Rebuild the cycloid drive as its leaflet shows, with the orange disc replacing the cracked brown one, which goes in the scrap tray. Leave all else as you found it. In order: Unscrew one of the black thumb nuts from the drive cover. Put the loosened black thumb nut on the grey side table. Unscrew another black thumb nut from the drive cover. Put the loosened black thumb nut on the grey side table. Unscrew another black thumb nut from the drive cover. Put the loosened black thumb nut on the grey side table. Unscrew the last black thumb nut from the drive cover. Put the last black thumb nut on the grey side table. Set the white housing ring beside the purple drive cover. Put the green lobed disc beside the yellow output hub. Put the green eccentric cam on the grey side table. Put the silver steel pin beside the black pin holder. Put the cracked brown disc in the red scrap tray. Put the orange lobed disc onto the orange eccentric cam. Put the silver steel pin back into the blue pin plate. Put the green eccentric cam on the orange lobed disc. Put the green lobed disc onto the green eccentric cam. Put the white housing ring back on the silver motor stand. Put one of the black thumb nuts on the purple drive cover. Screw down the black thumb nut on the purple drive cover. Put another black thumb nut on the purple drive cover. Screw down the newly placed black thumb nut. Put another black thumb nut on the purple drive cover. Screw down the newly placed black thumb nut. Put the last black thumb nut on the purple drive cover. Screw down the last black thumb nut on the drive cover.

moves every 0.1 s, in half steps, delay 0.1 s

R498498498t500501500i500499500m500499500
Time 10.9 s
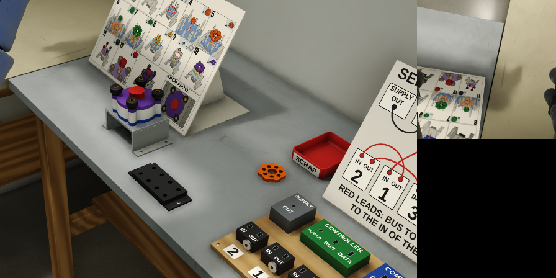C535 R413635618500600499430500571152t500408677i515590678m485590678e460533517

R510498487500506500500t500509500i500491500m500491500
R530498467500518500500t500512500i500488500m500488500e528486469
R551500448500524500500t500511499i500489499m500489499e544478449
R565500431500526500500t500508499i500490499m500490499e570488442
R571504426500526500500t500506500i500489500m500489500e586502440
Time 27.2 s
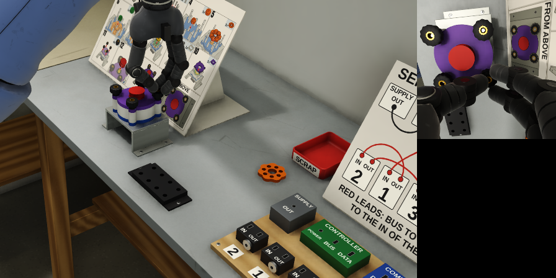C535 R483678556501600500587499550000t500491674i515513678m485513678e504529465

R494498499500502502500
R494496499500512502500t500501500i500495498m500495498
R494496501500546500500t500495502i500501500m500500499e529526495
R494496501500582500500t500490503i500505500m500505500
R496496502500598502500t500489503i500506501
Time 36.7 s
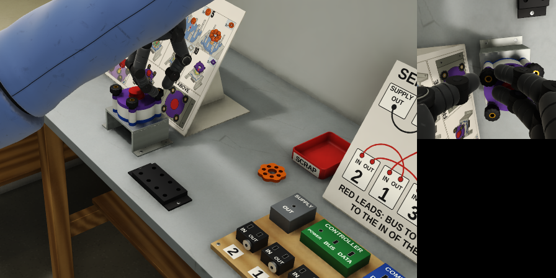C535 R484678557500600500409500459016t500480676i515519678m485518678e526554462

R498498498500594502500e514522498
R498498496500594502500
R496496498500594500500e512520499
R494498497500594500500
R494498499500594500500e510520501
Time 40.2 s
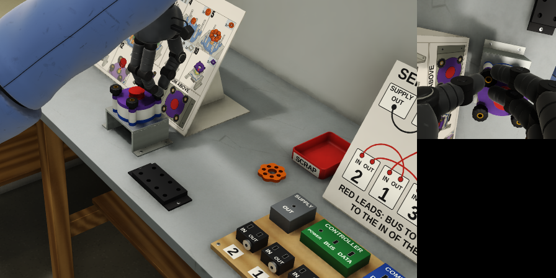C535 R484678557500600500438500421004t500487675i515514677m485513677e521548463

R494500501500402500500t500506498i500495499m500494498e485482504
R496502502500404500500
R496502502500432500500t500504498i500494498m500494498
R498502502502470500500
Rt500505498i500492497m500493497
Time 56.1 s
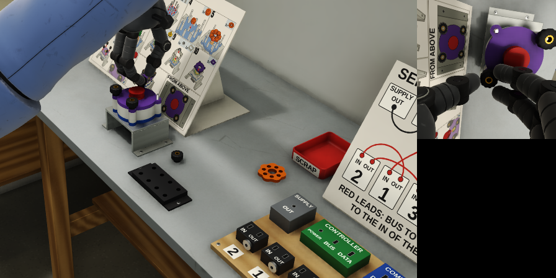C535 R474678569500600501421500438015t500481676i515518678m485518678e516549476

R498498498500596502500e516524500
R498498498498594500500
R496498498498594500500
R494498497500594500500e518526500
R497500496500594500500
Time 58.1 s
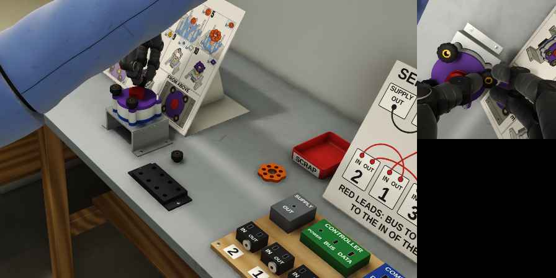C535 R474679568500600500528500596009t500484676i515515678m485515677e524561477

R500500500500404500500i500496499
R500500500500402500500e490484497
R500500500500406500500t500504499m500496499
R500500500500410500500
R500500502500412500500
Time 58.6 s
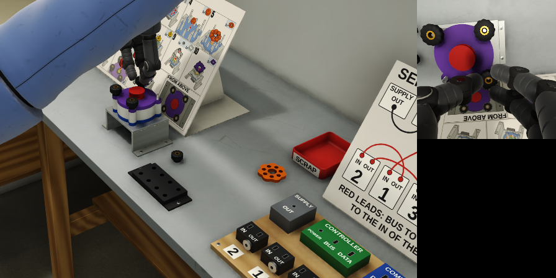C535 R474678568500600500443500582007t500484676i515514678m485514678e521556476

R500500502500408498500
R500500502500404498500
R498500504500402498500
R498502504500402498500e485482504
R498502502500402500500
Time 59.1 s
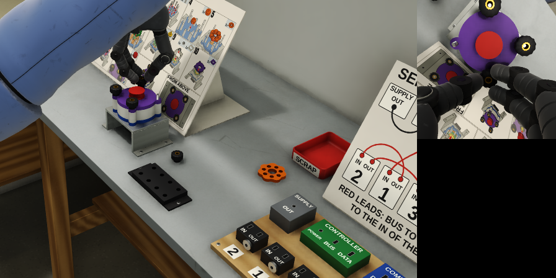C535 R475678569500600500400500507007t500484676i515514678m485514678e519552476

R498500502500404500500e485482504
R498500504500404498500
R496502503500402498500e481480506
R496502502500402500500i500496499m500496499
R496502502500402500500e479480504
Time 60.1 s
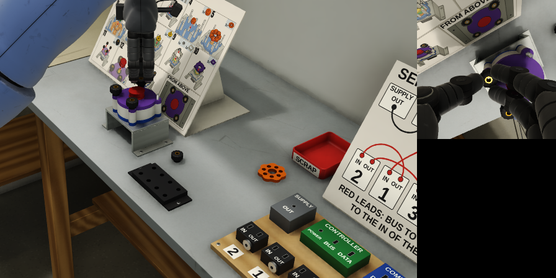C535 R474678569500600500519500402006t500485676i515514678m485514678e507539478

R496502500500402500500
R494502499500402500500
R496502500500402500500e473478505
R494502499502402500500
R494502497502402498500
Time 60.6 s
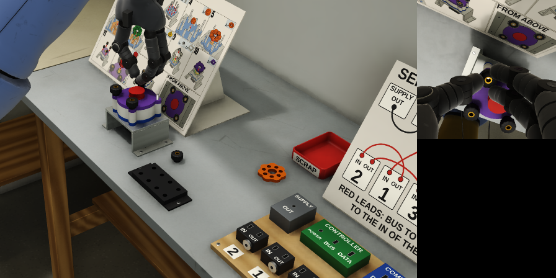C535 R473678569500600499590500456006t500485676i515514678m485514678e499532478

R496502498500402500500e473480507
R496502498500404500500
R496502498500404500500
R496502498500414500500e475484507
R496502500500450500500
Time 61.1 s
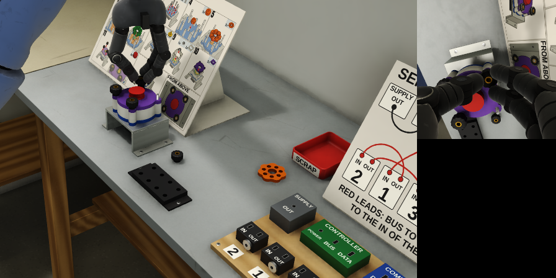C535 R473678568500600500590500544006t500485676i515514678m485514678e491525479

R496502500
hold
hold
R496500500500502500500t500502499i500497499m500497499e516512500
R496498502500512500500t500501500i500499500m500499500e533524496
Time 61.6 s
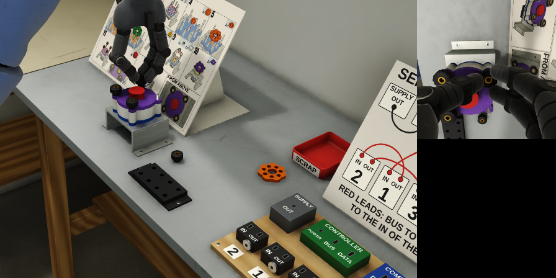C535 R473678568500600500583500556006t500485676i515514678m485514678e488524479

R496498502500546500500t500499500i500501500m500501500e576556491
R496498502500582500500t500497500i500503500m500503500e582564492
R498500502500598502500t500496500i500505500m500503500
R496498503500600500500i500504500m500503500
R496496503500598500500t500498500e528528501
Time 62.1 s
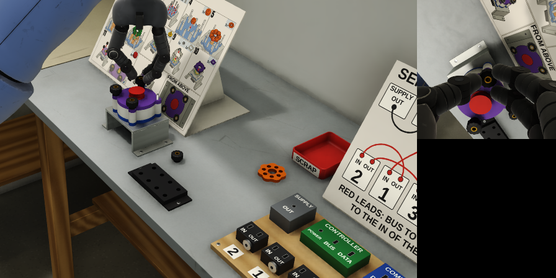C535 R473678569500600500600500498012t500482676i515517678m485517678e502534477

R496498503500598500500
R498500502500598500500m500501500
R500500502500598500500e524530501
R500498502500598500500
R498496502500598500500
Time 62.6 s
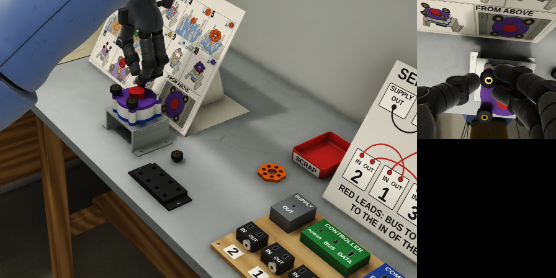C535 R474678569500600500557500418015t500481676i515518678m485518678e510541477

R500496500500598500500e522526503
R500498500500600500500
R500498500500600500500e522528503
R500500500498598500500
R498498500500598500500e518526500
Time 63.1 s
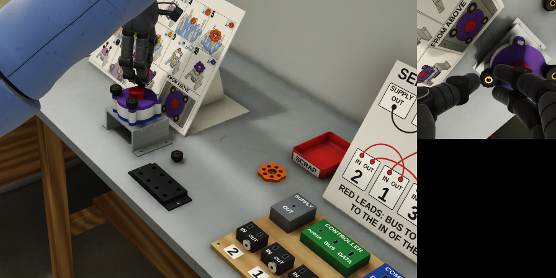C535 R474678570500600500467500405015t500481676i515518678m485519678e516548476

R500498498500596500500
R498498496500594500500e518526498
R498500498500594500500e514520500
R498498500500590500500e506508501
R498498498500588500500e506508499
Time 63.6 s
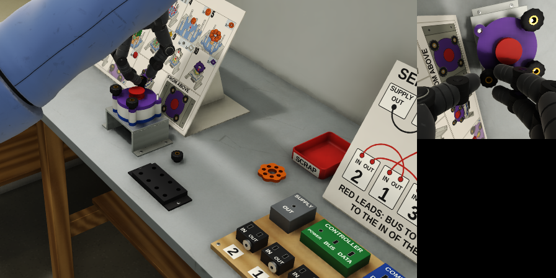C535 R475678569500600500406500467015t500481676i515518678m485519678e520554476

R496498498500588500500
R496498498500592502500e516524500
R498498498500594502500
R496496498500594500500
R494498497500594500500e512524501
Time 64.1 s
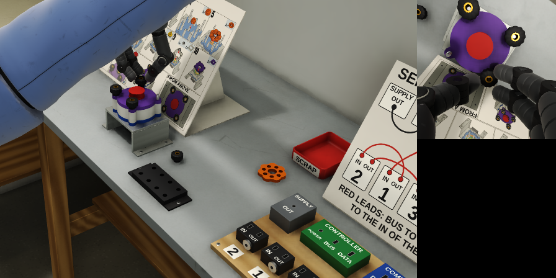C535 R475678568500600500414500551015t500481676i515518678m485519678e523558476

R494498497500594500500
R494498499500594500500e512522503
R496498500500594502500
R496500500500594502500e512522503
R496498500500594500500
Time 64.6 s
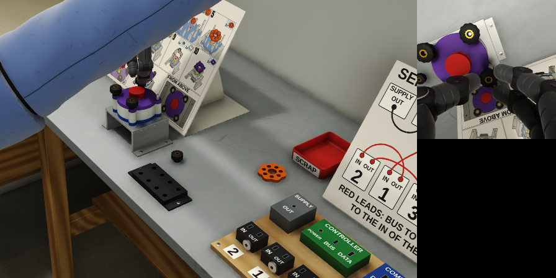C535 R474678568500600500486500599015t500481676i515518678m485519678e526564476

R494496501500594500500
R494500501500578500500t500504500i500495500m500494499e505516505
R496502500498538500500e496494502
R496502500500506500500m500495500e490484499
R496500500500494500500t500502499i500498499m500499499e490482497
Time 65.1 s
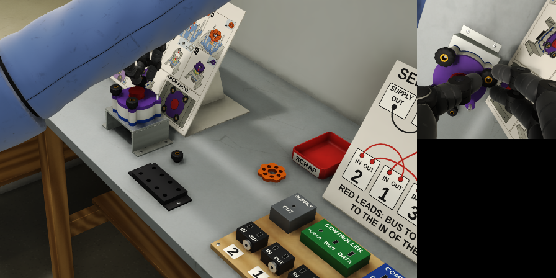C535 R474678568500600500546500589010t500483676i515516678m485515678e527566477

R496500500500478500500t500503498i500498498m500498498e490482499
R498502500500442500500t500505498i500495498m500496498
R500500500500414500500t500504499m500496499e492484497
R500500500500404500500
R500500500500402500500e490484497
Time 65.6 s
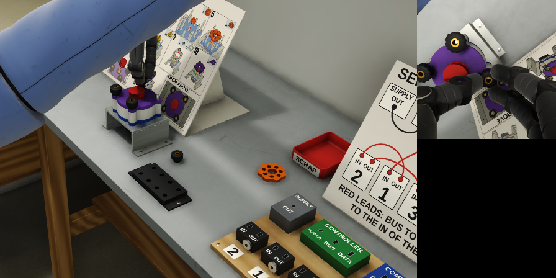C535 R474678568500600500500500600007t500484676i515514677m485514677e524560476

R500500500500402500500
R500500500500402498500e490482499
R500500500500404498500
R498500502500408500500e500500502
R500502502500410500500
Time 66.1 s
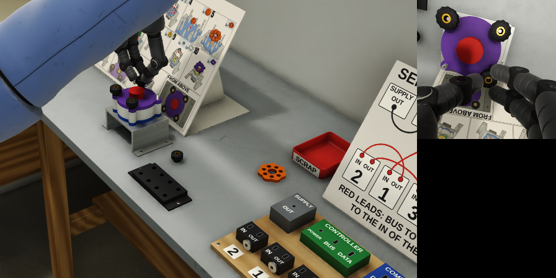C535 R474678568500600500421500561006t500485676i515514677m485514677e520555476

R500502502500410500500
R498502502500408498500e488484503
R498502502500404498500
R498502502500402498500e483480504
R498502502500402500500
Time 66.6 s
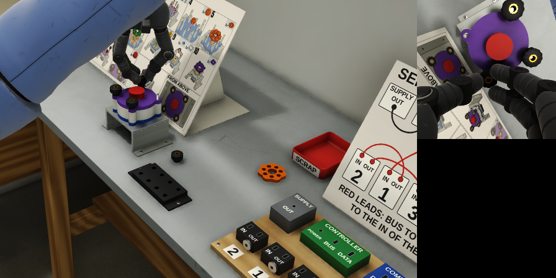C535 R474678569500600500402500478006t500485676i515514677m485513677e518551476

R498502502500402500500e483480504
R496502502500404498500
R496502502500404498500
R496502502500402500500e479480504
R496502502500402500500
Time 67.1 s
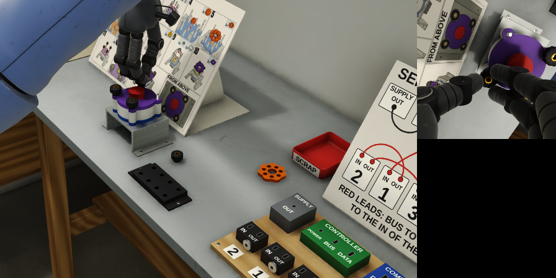C535 R474678569500600500458500409006t500485676i515514677m485513677e513545477

R494502501500402498500
R494502501500402498500e479478504
R496502500500404500500
R496502500500404500500e478478501
R494502499502402500500
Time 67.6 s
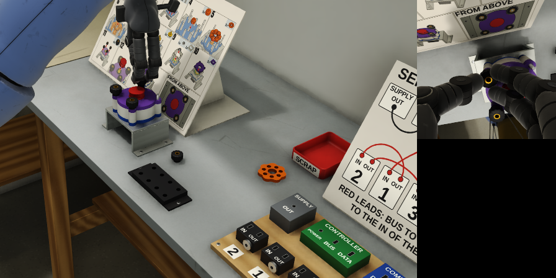C535 R474678569500600499547499412006t500485676i515514677m485514677e506538478

R494502499502402500500e475478503
R496502498500402500500
R496502498500402500500
R496502498500402500500e475480505
R496502498500402500500
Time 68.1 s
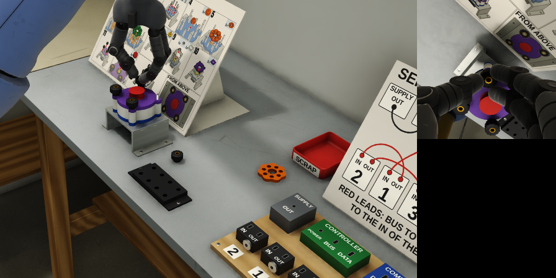C535 R473678569500600500599500484006t500485676i515514677m485514677e498531478

R496502498500402500500
R496502498502406500500e473482505
R496502498502436500500
R496502500500474500500
hold
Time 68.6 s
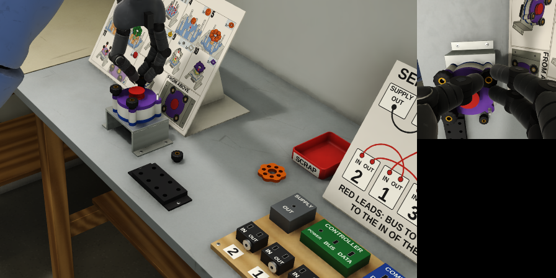C535 R473678568500600500583500555006t500485676i515514677m485514677e490525479

hold
R496498500500504500500t500502500i500499500m500498500
R496496500500512500500t500501500i500499500m500499500e518512498
R496496502500544500500t500499500i500501500m500501500e553538494
R496498502500578500500t500497500i500503500m500502500
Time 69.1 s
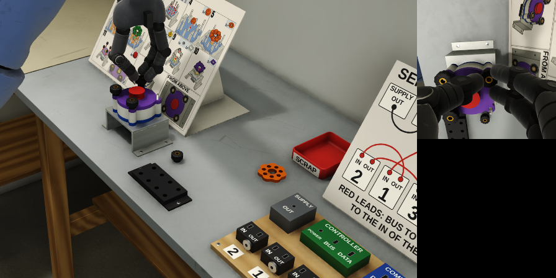C535 R473678568500600500587500549006t500485676i515514678m485514678e491525478

R498500502500594500500
R498498504500598500500
R496498503500600500500t500499500
R498498504500600500500t500499500m500501500e526528501
R498498502500598500500t500499500i500501500m500502500
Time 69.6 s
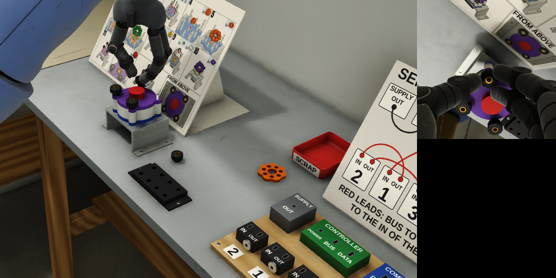C535 R473678569500600500592500462012t500482676i515517678m485516678e503535477

R498496502500598500500t500499500
R500498500500600500500t500499500e526528501
R500500502500600500500i500501500
R498498502500598500500
R500498500498598500500e522528503
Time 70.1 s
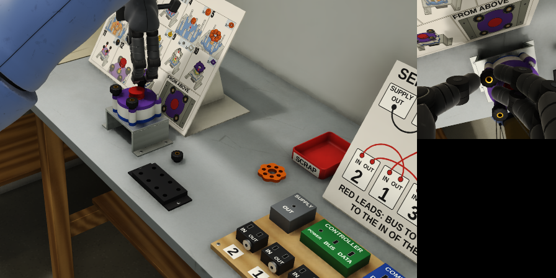C535 R474678570500600500523500403015t500481676i515518678m485518678e510542477

R500498500498598500500t500499500
R500498500500596500500e520526500
R500498500500594500500
R500498498500594500500
R498500498500594500500e520526500
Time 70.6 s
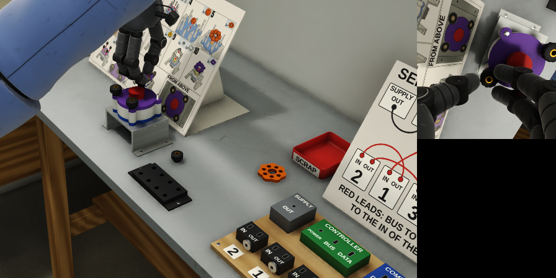C535 R474678569500600500437500422016t500480676i515518678m485518678e516548476

R498498498500596500500
R496498498500594500500e516524500
R498498496500590500500
R498496498500586500500e504506500
R496498498500586500500
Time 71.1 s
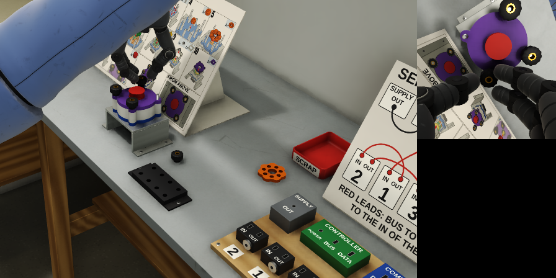C535 R475678569500600501400500499016t500480676i515518678m485518678e520555476

R494498499500590500500e510516501
R496500498500594502500
R496498498500596502500e514524500
R496498498500594500500i500499500m500499500
R496500500500564500500t500504500i500496500m500495500
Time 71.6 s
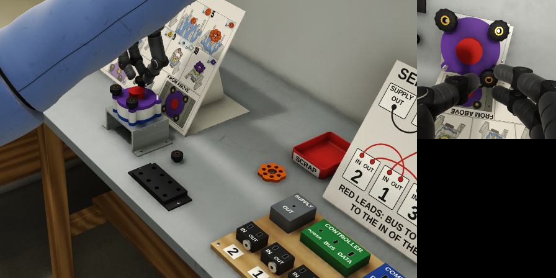C535 R474678568500600500435500576016t500480676i515518678m485518678e523558475

R496502500
R498502500498498500500i500496500
R498500500498490500500t500500499i500499500m500499500
R498500500500466500500t500503499i500497499m500497499e496492500
R498500500500428500500
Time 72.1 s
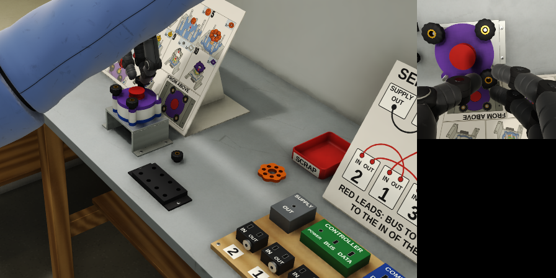C535 R474678568500600500446500584010t500482676i515516678m485515678e524560476

R498500500500406498500t500504499i500496499m500497499
R500500502500402498500m500497499e488482501
R500500502500402500500i500497499
R498500502500402500500e486480502
R498502502500402500500i500496498
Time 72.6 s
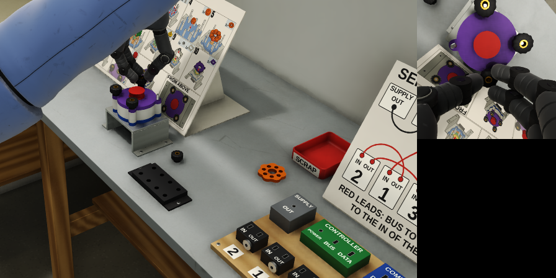C535 R475678569499600500401499513007t500485675i515515678m485513677e521555476

R498500502500402498500e483480504
R498500502500402498500i500496499
R496500502500402498500e481480504
R498500502500402500500
R496502502500402500500e481478504
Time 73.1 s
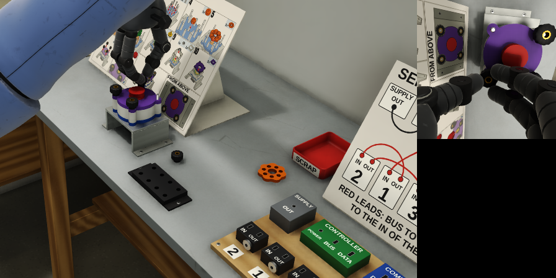C535 R474678569500600500430500429006t500485675i515514678m485513677e515548476

R496502502500402498500
R496500502500402498500
R496500502500402500500e480480502
R496502502502402500500i500497499
R494500499502402500500e478476501
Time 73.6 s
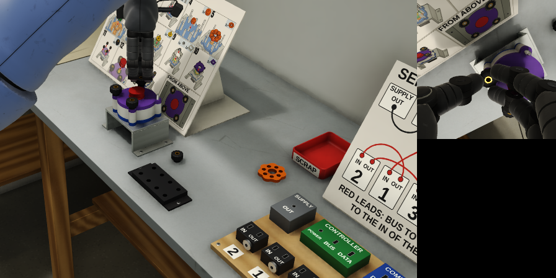C535 R474678570500600499514500401006t500485675i515514678m485513677e509542477

R494500499500402500500
R496502500500404498500
R496502500500404498500e477480503
R496500500500408500500i500498500
R496500500500442500500t500501500i500499500m500499500
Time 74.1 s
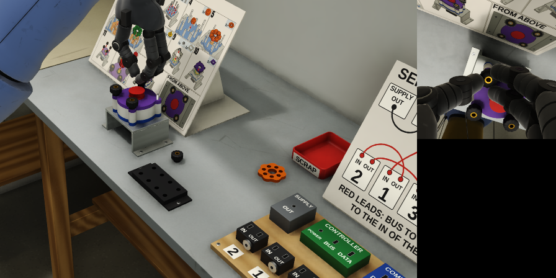C535 R473678569500600499587499451006t500485675i515514678m485513677e502534478

R496498500t500499500i500501500m500501500e515510496
Rt500497500i500502500m500502500e519514496
R498502500t500496500i500504500m500504500
R496508500500500500500t500495500i500505500m500505500
R496512500t500492501i500508500m500510501
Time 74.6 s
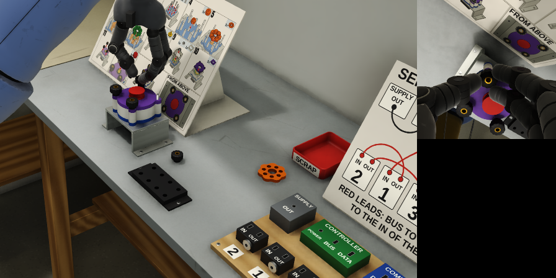C535 R473678569500600500594500466012t500482675i515517678m485515677e502534478

R498512500t500492501i500508500m500510501
R498510500t500502501i500502500m500503501
Rt500504500i500501500m500501500
Ri500501500
Ri500499500m500498499
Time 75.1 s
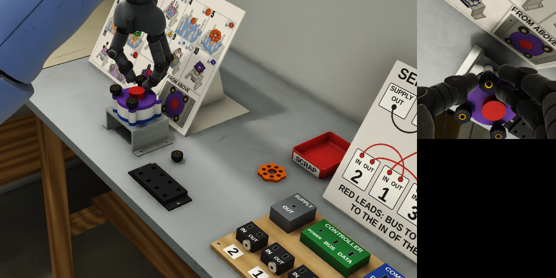C535 R473681569500600500594500466022t500479676i515523678m485523678e503536479

Rt500505498i500495499m500494498
Rt500503500i500496500m500495500
Rt500499501i500496501
Ri500497501m500503501
Rt500501500i500499500m500499500
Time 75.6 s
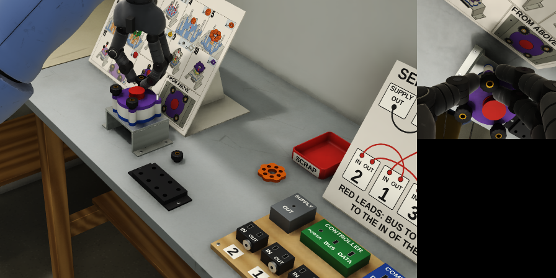C535 R473681569500600500594500466017t500480677i515520678m485519678e503536479

Rt500507497i500497498m500496498
Rt500510496i500496498m500493498
Rt500505498i500498499m500497499
R498498500500494500500t500505498i500497499m500497499
R498498500500466500500t500506498i500496499m500496499e504504500
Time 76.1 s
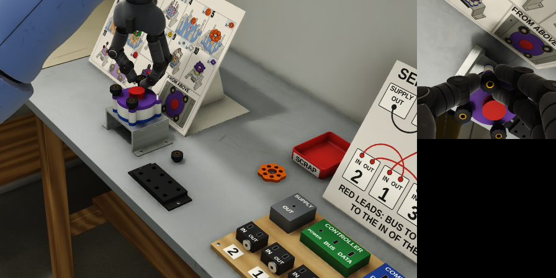C535 R473681569500600500594500467014t500482676i515519678m485518677e503536479

R496498500500436500500t500507497i500495498m500495498e514514498
R496498498500420498500t500508497
R498498498500418498500t500509497i500494498m500493498
R498496498500418500500t500510497i500493498
R498496500500424500500t500511496m500493498
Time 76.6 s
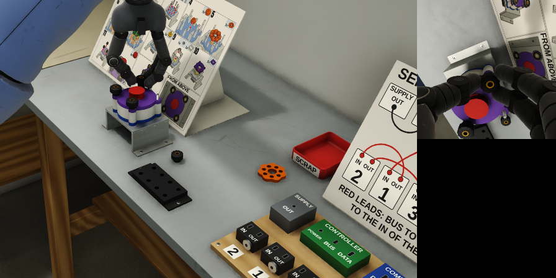C535 R473681569500600500596500529013t500482676i515519677m485518677e503536479

R498496500500452500500i500492497m500492497
R498494500
Rt500509497i500493498m500493498
R498492500t500507498i500495499m500495499
hold
